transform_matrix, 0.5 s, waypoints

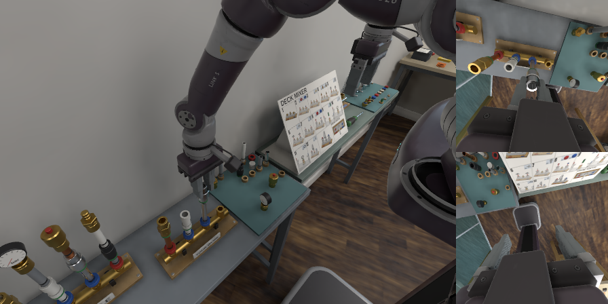R 327 -124 383, 0 0 -100, 0 -100 0, 94. L 448 354 217, 0 0 -100, 0 -100 0, 24. Base. Camera 124 585 677, 54 -53 -65, -69 -72 1
right matrix: 1.000 0.000 -0.002 0.327 0.000 -1.000 -0.001 -0.124 -0.002 0.001 -1.000 0.383; gripper: 0.094
left matrix: 1.000 0.000 -0.002 0.448 0.000 -1.000 -0.001 0.354 -0.002 0.001 -1.000 0.217; gripper: 0.024
base: 0.000 0.000 0.000

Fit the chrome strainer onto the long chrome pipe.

right matrix: 1.000 0.000 -0.001 0.327 0.000 -1.000 -0.001 -0.125 -0.001 0.001 -1.000 0.383
left matrix: 1.000 0.000 0.005 0.448 0.000 -1.000 0.000 0.354 0.005 0.000 -1.000 0.204; gripper: 0.000
